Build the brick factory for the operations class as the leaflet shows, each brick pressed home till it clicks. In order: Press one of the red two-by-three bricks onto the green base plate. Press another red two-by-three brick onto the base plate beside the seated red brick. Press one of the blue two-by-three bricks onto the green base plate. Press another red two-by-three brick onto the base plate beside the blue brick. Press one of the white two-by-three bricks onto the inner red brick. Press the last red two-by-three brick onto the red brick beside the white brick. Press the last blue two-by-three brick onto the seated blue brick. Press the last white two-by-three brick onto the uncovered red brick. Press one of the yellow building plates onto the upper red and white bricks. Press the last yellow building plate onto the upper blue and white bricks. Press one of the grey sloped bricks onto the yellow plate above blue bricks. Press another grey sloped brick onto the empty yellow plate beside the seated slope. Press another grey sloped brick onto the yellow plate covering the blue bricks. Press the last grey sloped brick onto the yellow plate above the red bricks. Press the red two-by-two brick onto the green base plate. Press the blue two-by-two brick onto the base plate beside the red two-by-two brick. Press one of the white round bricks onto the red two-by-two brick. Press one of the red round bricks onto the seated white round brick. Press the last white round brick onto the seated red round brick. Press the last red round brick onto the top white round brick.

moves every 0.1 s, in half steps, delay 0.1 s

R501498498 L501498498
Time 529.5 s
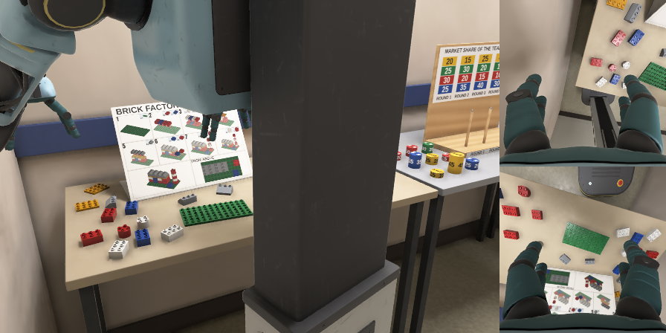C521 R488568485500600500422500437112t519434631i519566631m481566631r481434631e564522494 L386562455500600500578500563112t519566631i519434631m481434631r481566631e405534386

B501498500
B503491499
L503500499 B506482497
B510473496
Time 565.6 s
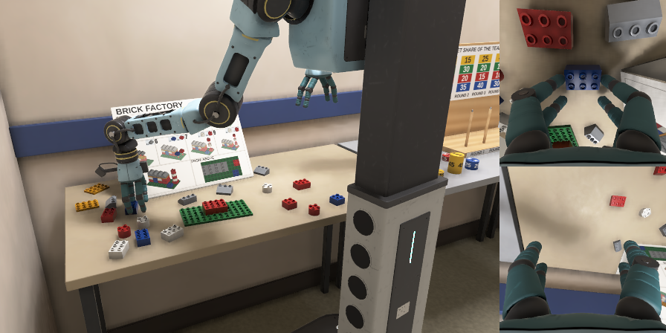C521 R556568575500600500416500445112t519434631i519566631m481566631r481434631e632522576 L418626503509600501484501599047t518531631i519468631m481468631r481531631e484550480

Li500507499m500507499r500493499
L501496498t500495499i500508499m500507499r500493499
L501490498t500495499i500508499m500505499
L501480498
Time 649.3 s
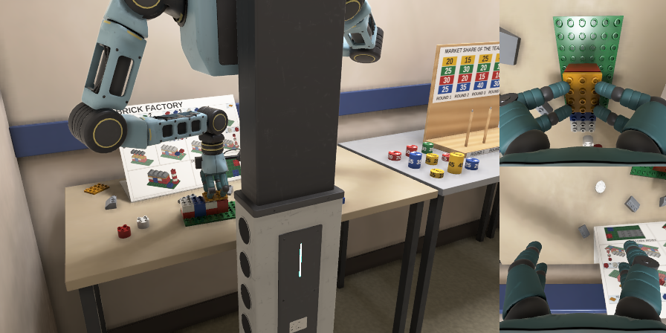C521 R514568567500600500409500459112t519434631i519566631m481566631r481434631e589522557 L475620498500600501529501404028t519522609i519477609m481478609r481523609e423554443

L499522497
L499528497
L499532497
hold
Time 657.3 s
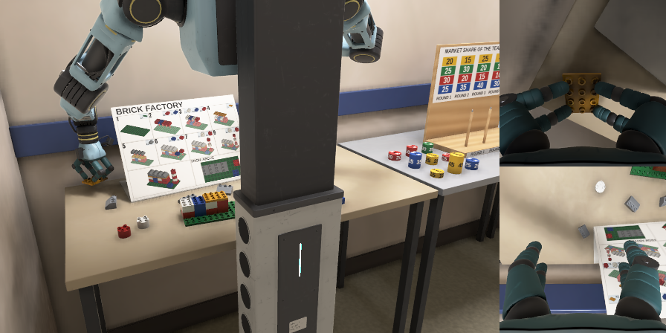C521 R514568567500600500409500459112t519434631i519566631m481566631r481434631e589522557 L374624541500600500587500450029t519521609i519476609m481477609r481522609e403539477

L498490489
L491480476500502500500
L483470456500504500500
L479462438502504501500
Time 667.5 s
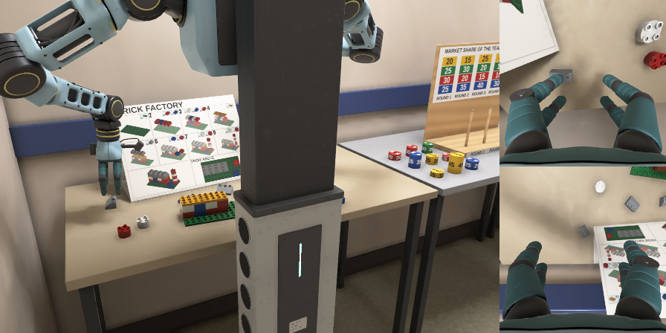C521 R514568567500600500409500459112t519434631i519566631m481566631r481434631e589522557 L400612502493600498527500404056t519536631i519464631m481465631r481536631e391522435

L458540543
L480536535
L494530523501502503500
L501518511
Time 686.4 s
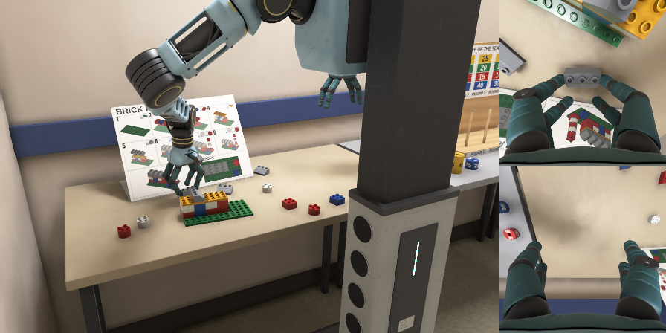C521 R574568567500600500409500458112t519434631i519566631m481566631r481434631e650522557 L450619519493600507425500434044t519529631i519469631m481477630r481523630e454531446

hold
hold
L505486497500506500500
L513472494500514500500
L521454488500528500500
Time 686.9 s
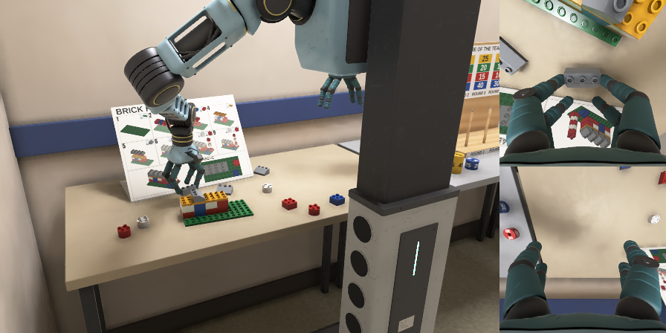C521 R574568567500600500409500458112t519434631i519566631m481566631r481434631e650522557 L450618518494600507424500435044t519529631i519469631m481478630r481523630e454530446

L525444481500544500500
L531440477500564500500
L532444475498580499500
L532452473498594499500
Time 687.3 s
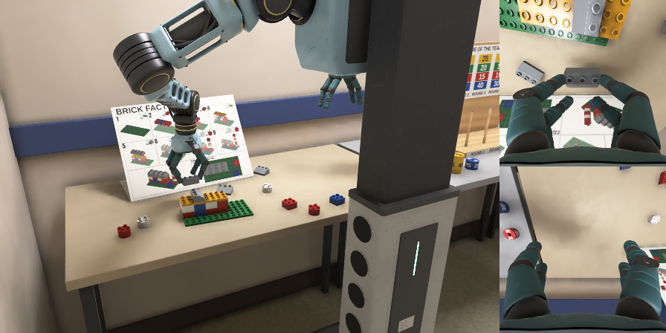C521 R574568567500600500409500458112t519434631i519566631m481566631r481434631e650522557 L455608515496600509408499460044t519529631i519469631m481478630r481523630e450523442

L530458472498600499500
L530464472499602497500
L530468472499604497500
L534474469500604500500
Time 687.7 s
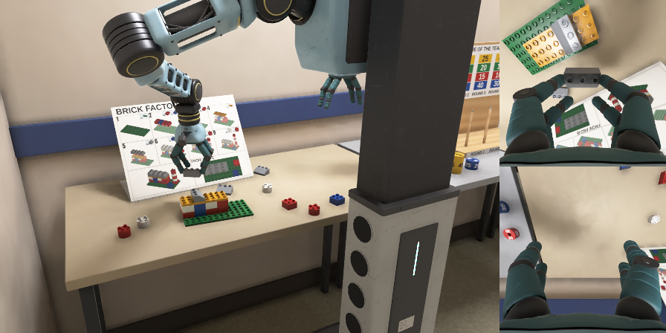C521 R574568567500600500409500458112t519434631i519566631m481566631r481434631e650522557 L460601511501600509402500520044t519529631i519469631m481478630r481523630e447514438

L534478467500602500500
L539484465500596500500
L544492464498590499500
L547502461498576499500
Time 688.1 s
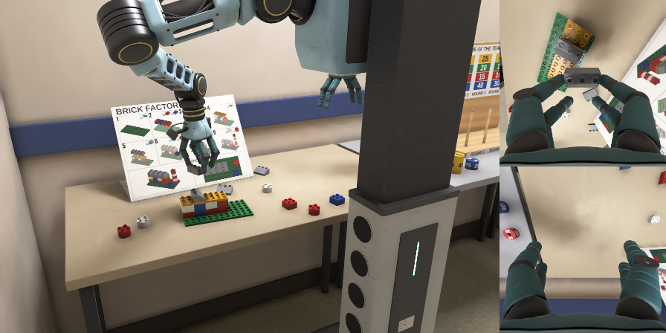C521 R574568567500600500409500458112t519434631i519566631m481566631r481434631e650522557 L466597505506600506432500574044t519529631i519469631m481478630r481523630e446508436

L547514461498564499500
L538528469500546500500
L529540478500532500500
L515542488500518500500
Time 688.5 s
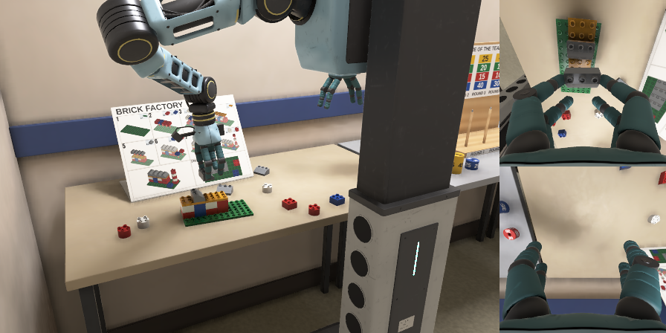C521 R574568567500600500409500458112t519434631i519566631m481566631r481434631e650522557 L474601499508600503464500593044t519529631i519469631m481478630r481523630e447508435

L508536494
L503522497
hold
L501502498
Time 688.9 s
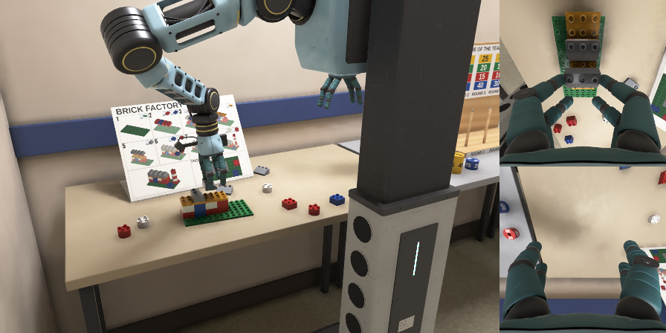C521 R574568567500600500409500458112t519434631i519566631m481566631r481434631e650522557 L475607498508600502470500595044t519529631i519469631m481478630r481523630e448512435

hold
hold
L502506501t500489497i500517496m500508497r500491497
L501514503500498500500t500481494i500529490m500520492r500480492
L499522502t500476491i500537485m500527487r500473487
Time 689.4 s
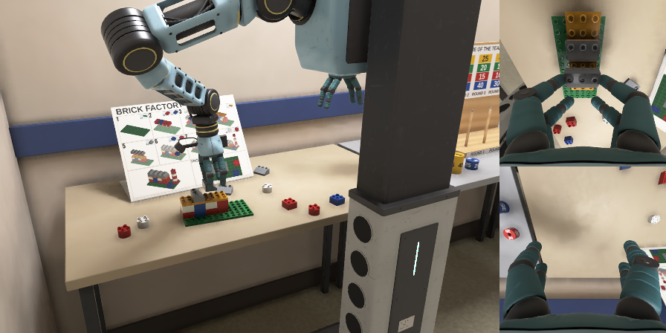C521 R574568567500600500409500458112t519434631i519566631m481566631r481434631e650522557 L475607498508600502469500595042t519528631i519470631m481481629r481518629e448512436

L498526499t500477492m500520491r500480491
L497520497t500475491i500540483m500512494r500487494
L499512497t500475492
L499506497
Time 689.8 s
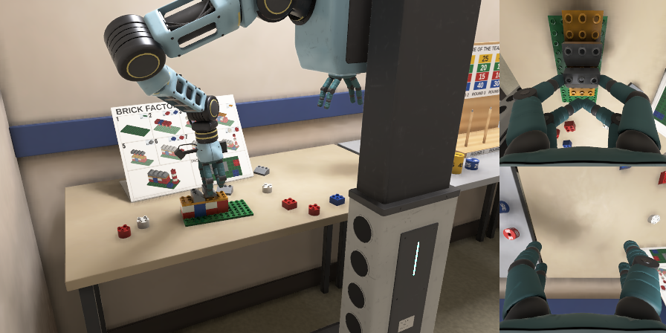C521 R574568567500600500409500458112t519434631i519566631m481566631r481434631e650522557 L475612498508600502469500595041t519527630i519470631m481494624r481505624e448515436

L501506498
L501506498
L501506498
L501508498
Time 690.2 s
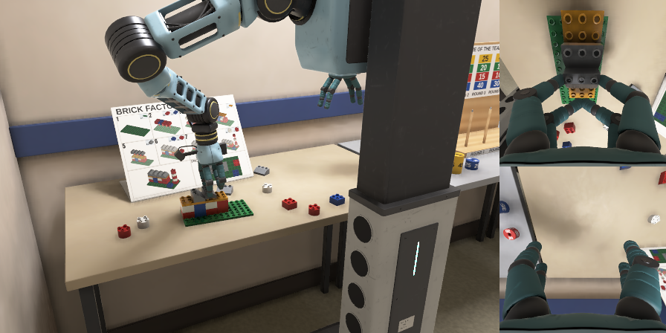C521 R574568567500600500409500458112t519434631i519566631m481566631r481434631e650522557 L475613498508600502469500595041t519527630i519470631m481494624r481505624e449516436

L501510498
L501512498
L501516498
L501520498
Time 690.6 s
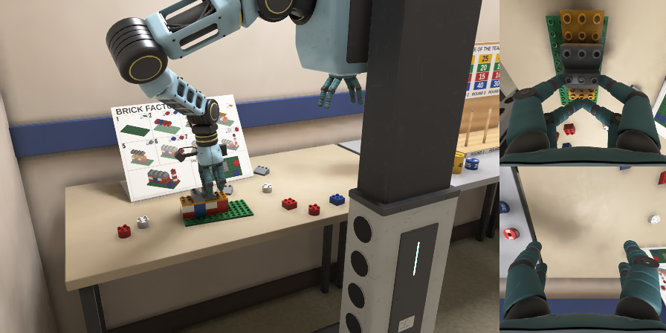C521 R575568567500600500409500458112t519434631i519566631m481566631r481434631e650522557 L474614498508600502469500595041t518527630i519470631m481494624r481505624e449517437

L501522498
L501520498
hold
hold
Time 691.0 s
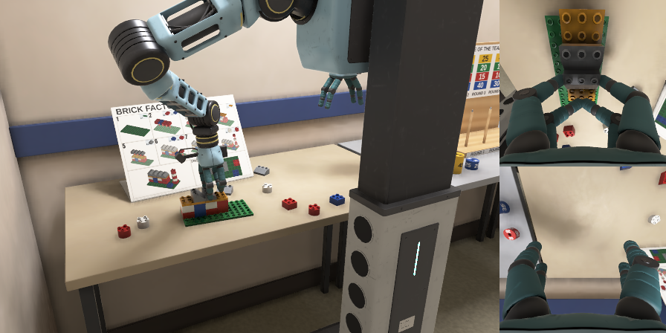C521 R575568567500600500409500458112t519434631i519566631m481566631r481434631e650522557 L475615498507600502469500595041t518527630i519470631m481494624r481505624e449518437

hold
L501508496t500481495i500531490m500509496r500491496
L501500496t500493499i500511498m500503499r500497499
L501498498t500501500i500499500m500499500r500501500
L501496498t500503500i500497500m500497500r500503500
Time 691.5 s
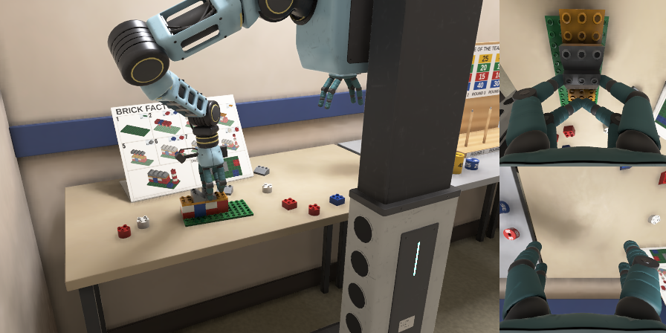C521 R575568567500600500409500458112t519434631i519566631m481566631r481434631e650523557 L475614498507600502469500595042t518527630i519469631m481493625r481505625e449518437

L501494496t500505500i500496500m500496500r500505500
L501490496t500511500i500490500m500479504r500522504
L501480498i500492500m500477505r500524505
L502470501t500503501i500498500m500481505r500520505
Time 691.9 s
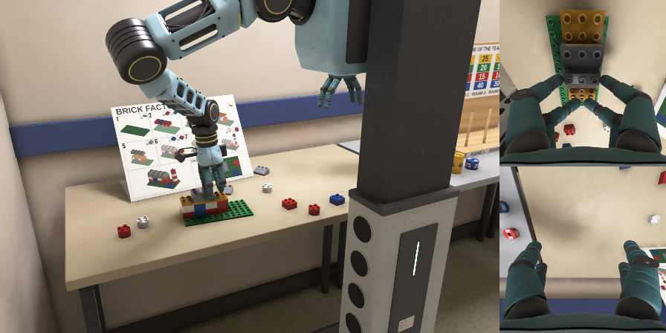C521 R574568567500600500409500458112t519434631i519566631m481566631r481434631e650523557 L474614498508600502469500595053t518533630i519464631m481487626r481513626e449517436

L505456504i500502500m500487503r500514503
L509446510500498500500i500503500m500492501
L519442525500496500500
L534446543500496500500m500497500r500503500
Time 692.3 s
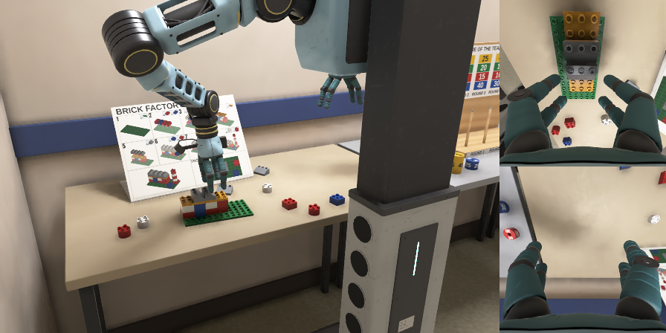C521 R574568567500600500409500458112t519434631i519566631m481566631r481434631e650522557 L475607499508600503468500595059t518537631i519462631m481466631r481534631e448513436

L548454565500492500500
L559462581500490500500t500501500
L567472596500484500500m500499500
L569480603501480498500
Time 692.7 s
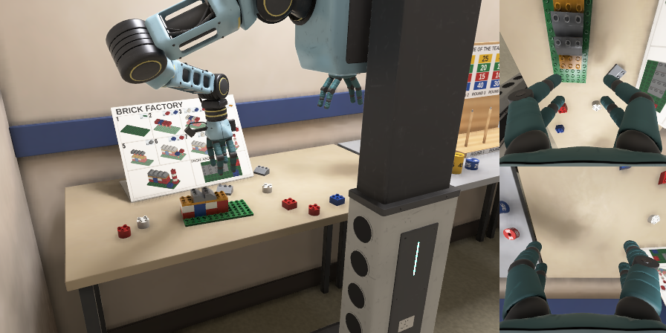C521 R574568567500600500409500458112t519434631i519566631m481566631r481434631e650522557 L482598509508600503464500593058t518537631i519462631m481464631r481537631e449519441

L570486606501476498500
L567492607502472501500
L567500609502468501500
L562504610502466501500
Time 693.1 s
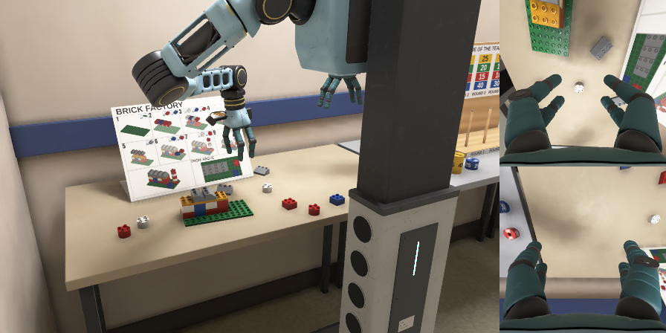C521 R574568567500600500409500458112t519434631i519566631m481566631r481434631e650522557 L494595528508600503451501587059t518537631i519463631m481463631r481537631e456533458

L560510611502466501500
L555516611502466501500
L551524612502468501500
L547530611502472501500
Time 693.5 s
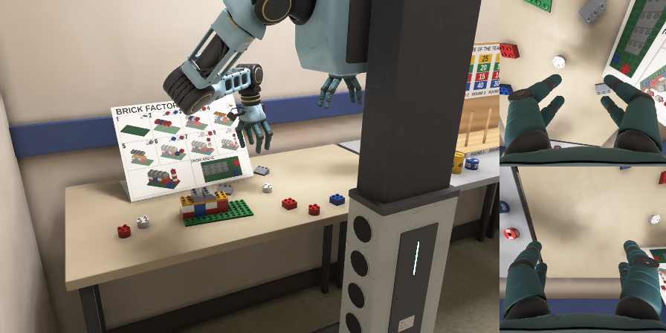C521 R574568567500600500409500458112t519434631i519566631m481566631r481434631e650522557 L505597549507600505434501575059t518537631i519463631m481463631r481537631e468541477

L542538607504478499500
L534546600504482499500
L521556583504488501500
L508562564504490501500
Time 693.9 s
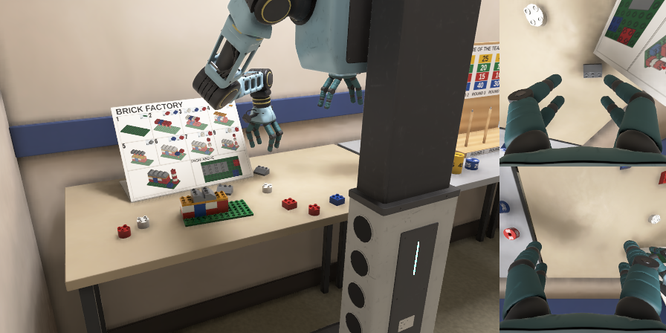C521 R575568567500600500409500458112t519434631i519566631m481566631r481434631e650522557 L513603568506600506424501565059t518537631i519463631m481463631r481537631e482541494

L495564539
L487562521504494499500
L484554505
L486542497502498501500
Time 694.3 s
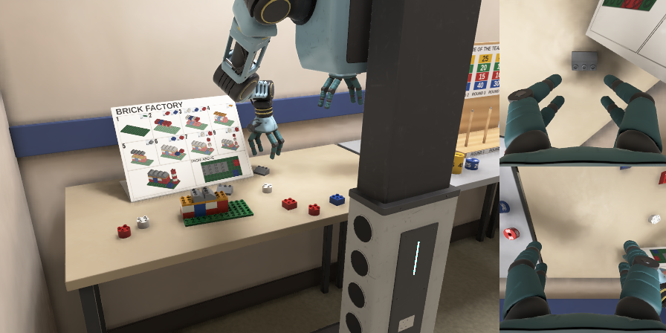C521 R575568567500600500409500458112t519434631i519566631m481566631r481434631e650522557 L514614578506600506421501561059t518537631i519463631m481463631r481537631e493539502

L491524495
hold
hold
hold
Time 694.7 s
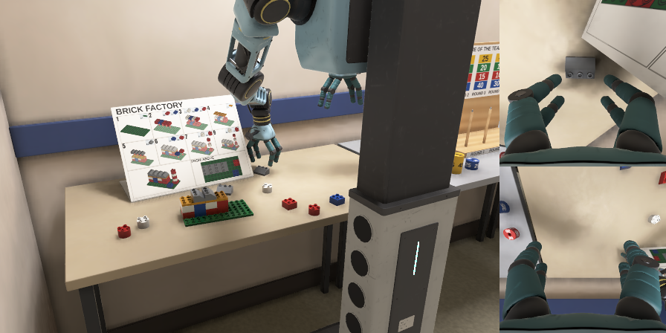C521 R575568567500600500409500458112t519434631i519566631m481566631r481434631e650522557 L512620578505600507420500560059t518537631i519463631m481463631r481537631e495538503

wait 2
L497498497
hold
L497498497
hold
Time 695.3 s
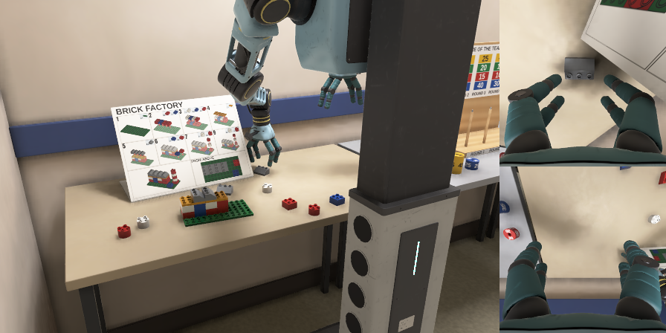C521 R575568567500600500409500458112t519434631i519566631m481566631r481434631e650522557 L512620578505600507420500560059t518537631i519463631m481463631r481537631e495539503

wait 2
L504502493500502500500
L508506490500504500500
L508512490
L503516492
L499522496
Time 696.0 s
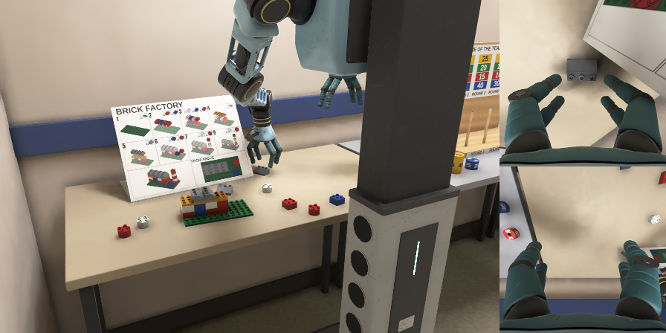C521 R575568567500600500409500458112t519434631i519566631m481566631r481434631e650522557 L513621577505600507421500562059t518537631i519463631m481463631r481537631e495539503

L499526497
L499522497
L501514498
hold
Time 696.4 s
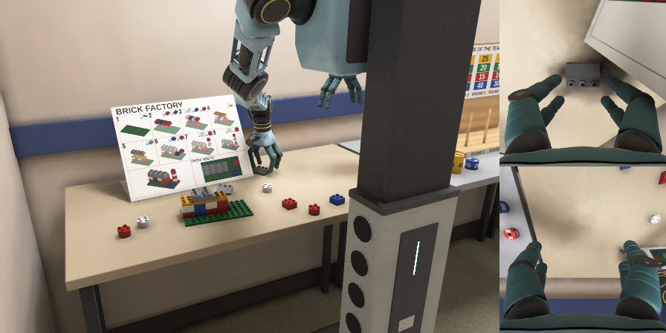C521 R575568567500600500409500458112t519434631i519566631m481566631r481434631e650522557 L513626577506600507421500562059t518537631i519463631m481463631r481537631e499538504

L499502496
hold
Lt500495500i500505500m500505500r500495500
hold
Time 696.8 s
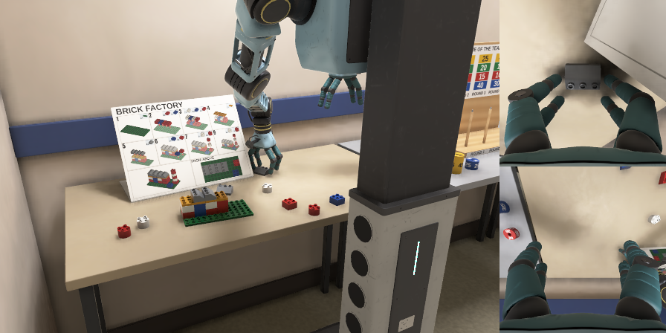C521 R575568567500600500409500458112t519434631i519566631m481566631r481434631e650522557 L513627577506600507421500562059t518537631i519463631m481463631r481537631e499538504

Lt500495500i500505500m500505500r500495500
Lt500495500i500505500m500505500r500495500
Lt500499500i500502500m500502500r500498500
Lt500495499i500507499m500507499r500493499
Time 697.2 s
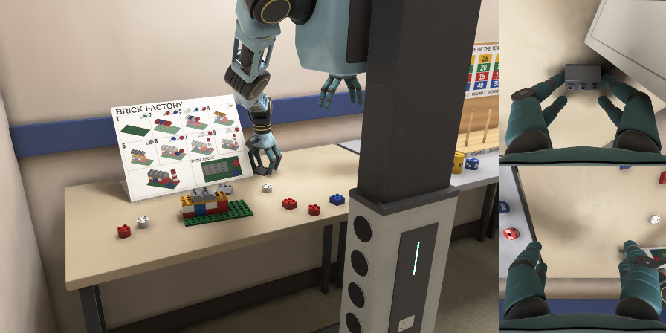C521 R575568567500600500409500458112t519434631i519566631m481566631r481434631e650522557 L513627577505600507421500562046t518531631i519468631m481469631r481531631e499538504

Lt500495499i500508499m500507499r500493499
L501494498t500495499m500507499r500493499
L501488498t500494499i500508499m500505499r500495499
L499480497
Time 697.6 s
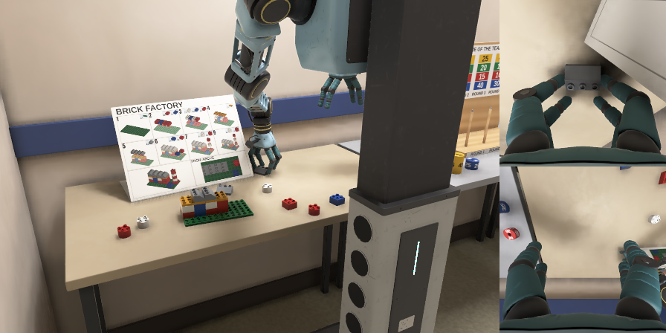C521 R575568567500600500409500458112t519434631i519566631m481566631r481434631e650522557 L513626577505600507421500562044t518530631i519470631m481476630r481524630e499538504

L499472497
L499464497t500495499
L499462496
L499474496
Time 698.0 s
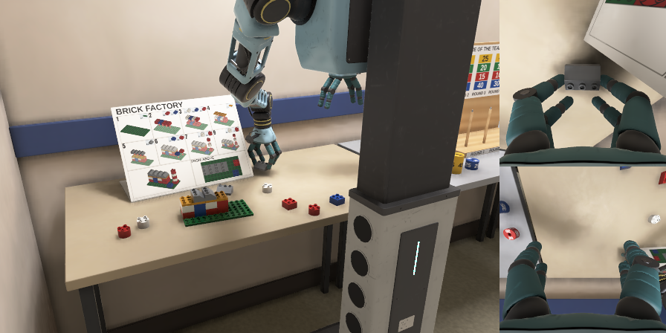C521 R575568567500600500409500458112t519434631i519566631m481566631r481434631e650522557 L513621577505600507421500562043t518529631i519470631m481478630r481522630e496539503

hold
L499496497
hold
hold
L504486495500498500500
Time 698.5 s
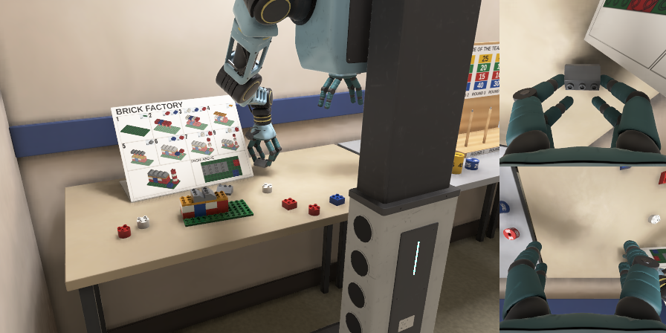C521 R575568567500600500409500458112t519434631i519566631m481566631r481434631e650522557 L513619577505600507421500562043t518529631i519469631m481478630r481522630e494539502

L510472491500496500500
L515452482501492498500
L518438472501488498500
L513428454500480500500
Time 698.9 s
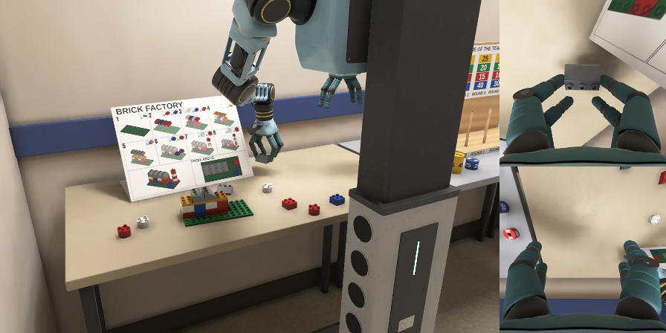C521 R575568567500600500409500458112t519434631i519566631m481566631r481434631e650522557 L514614575505600507419500559043t518529631i519469631m481478630r481522630e491540500

L505422436500472500500
L490424418500462500500
L473432404498452499500
L455448396498436499500
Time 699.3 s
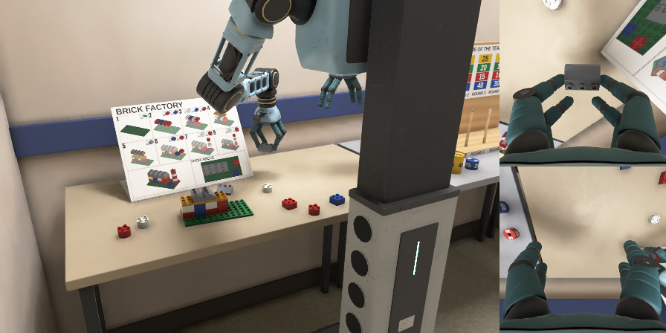C521 R575568567500600500409500458112t519434631i519566631m481566631r481434631e650522557 L515600564504599509410499543043t518529631i519469631m481478630r481522630e483544491

L443462392499424497500
L435474394499412497500
L431480397496404499500
L431488403496400499500
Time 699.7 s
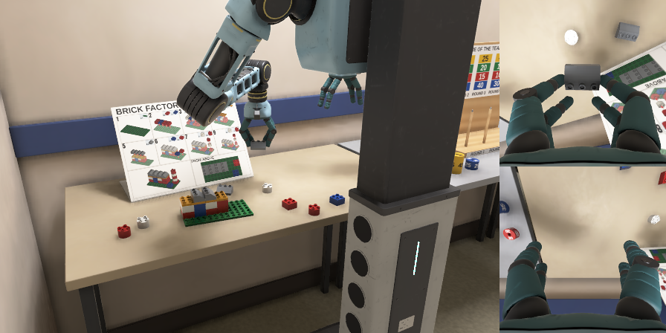C521 R574568567500600500409500458112t519434631i519566631m481566631r481434631e650522557 L505593546501599511400501497043t518529631i519469631m481478630r481522630e473547473

L431492409498398499500
L432496414498398499500
L430500413498396499500
L428504414497396501500
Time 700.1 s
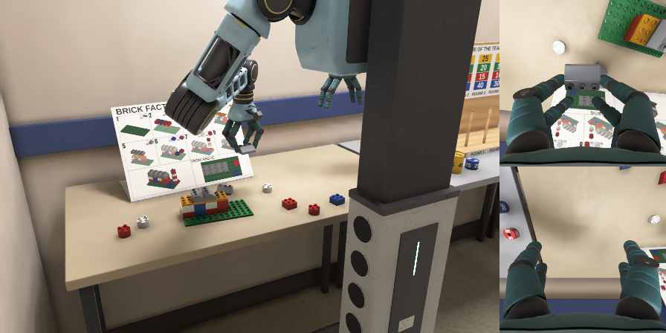C521 R574568567500600500409500458112t519434631i519566631m481566631r481434631e650522557 L493592530496600509420502439043t518529631i519469631m481478630r481522630e470547455

L424506413499398502500
L420510412499402502500e510484408
L415512408500406500500e516480408
L410518409498416499500
